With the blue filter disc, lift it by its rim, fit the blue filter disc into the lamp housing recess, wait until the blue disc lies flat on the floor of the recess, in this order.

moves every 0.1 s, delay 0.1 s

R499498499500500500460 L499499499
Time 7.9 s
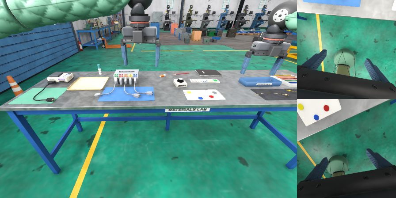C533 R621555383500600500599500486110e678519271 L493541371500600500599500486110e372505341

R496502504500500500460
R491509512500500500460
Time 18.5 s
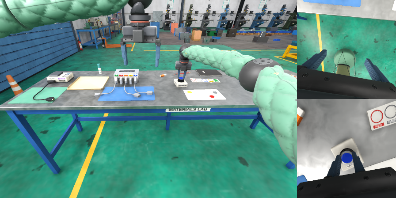C533 R565603483503598519599500486031e596542348 L493541370500600500599500486110e372505340

hold
R500498496
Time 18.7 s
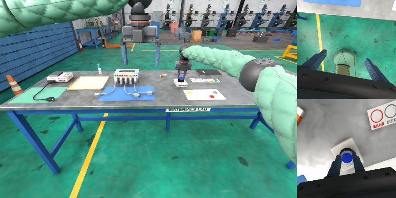C533 R565603482503598520599499486031e597542348 L493541370500600500599500486110e372505340

hold
hold
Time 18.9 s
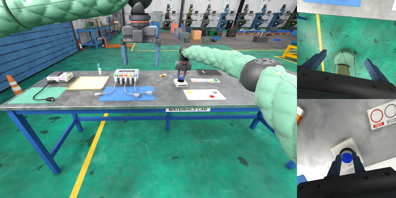C533 R565603482503598520599499486031e597542348 L493541370500600500599500486110e372505340

hold
R501498497500500501510
hold
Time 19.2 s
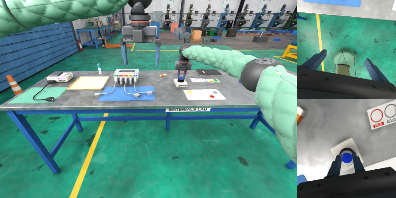C533 R565603482503598520599500486031e597542348 L493541370500600500599500486110e372505340

hold
hold
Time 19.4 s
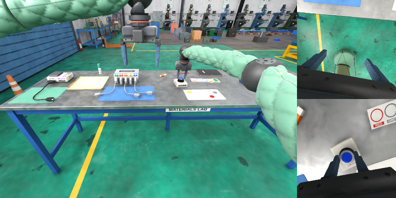C533 R565603482502598520599500486041e598542348 L493541370500600500599500486110e372505340

hold
R500492498
R500483497500500500539
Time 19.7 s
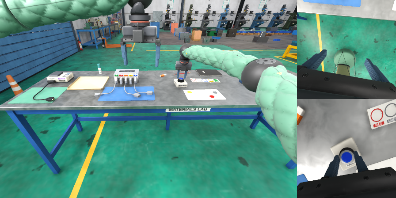C533 R565603482502598519599500486041e598542348 L493541370500600500599500486110e372505340

R500466494e486489502
R500452490
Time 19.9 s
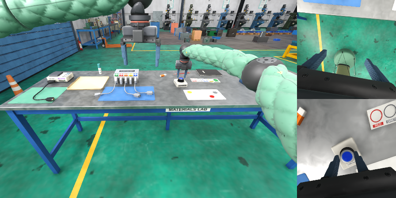C533 R565599481502598519599500486041e598538347 L493541370500600500599500486110e372505340

R500449489
R500459490
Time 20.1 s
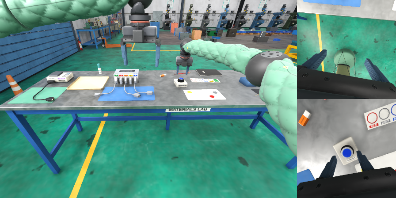C533 R565589480503598520599500486078e600532345 L493541370500600500599500486110e372505340

R500477493500500500500
R501491497
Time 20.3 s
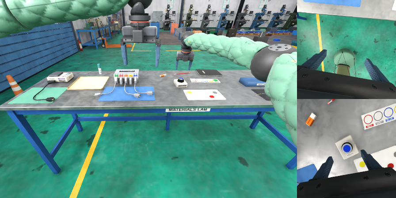C533 R564581478503598520599500486080e600529345 L493541370500600500599500486110e372505341

hold
hold
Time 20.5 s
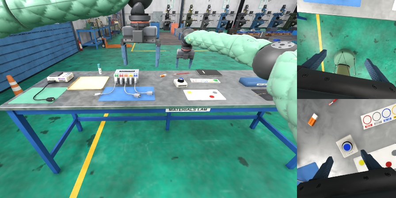C533 R564581478503598520599500486080e600529345 L493541370500600500599500486110e372505341

hold
hold
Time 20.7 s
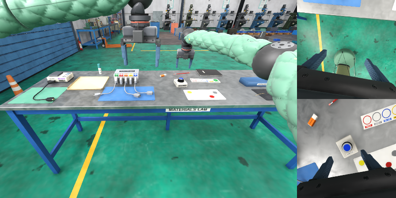C533 R564581478503598520599500486080e600529344 L493541370500600500599500486110e372505340

R501497497
R502497497
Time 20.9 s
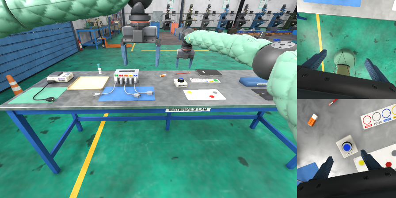C533 R564581478503598520599500486080e600529345 L493541370500600500599500486110e372505340

R502497497
hold
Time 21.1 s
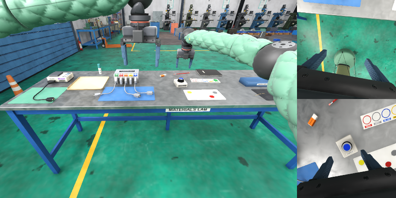C533 R565580478503598520599500486080e601529344 L493541370500600500599500486110e372505340

hold
hold
